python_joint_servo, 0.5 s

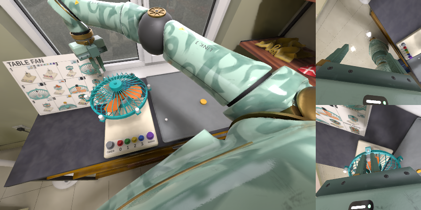R joints 105 -2 -95 34 -119 114 -11, 626 -49 256, -1 1 -100, 18 -98 -1, 13. L joints 31 126 -8 121 162 -107 70, 305 418 386, 0 0 -100, 28 -96 0, 110. Torso joints 310. Base. Head -34 55. Camera 137 -39 555, 48 -32 -82, -55 -83 0
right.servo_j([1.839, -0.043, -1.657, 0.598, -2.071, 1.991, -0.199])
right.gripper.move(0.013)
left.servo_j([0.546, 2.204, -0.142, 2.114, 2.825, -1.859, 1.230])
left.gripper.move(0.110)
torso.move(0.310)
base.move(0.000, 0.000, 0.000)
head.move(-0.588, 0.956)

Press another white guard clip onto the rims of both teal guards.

right.servo_j([1.827, -0.084, -1.667, 0.520, -2.074, 1.983, -0.227])
right.gripper.move(0.000)
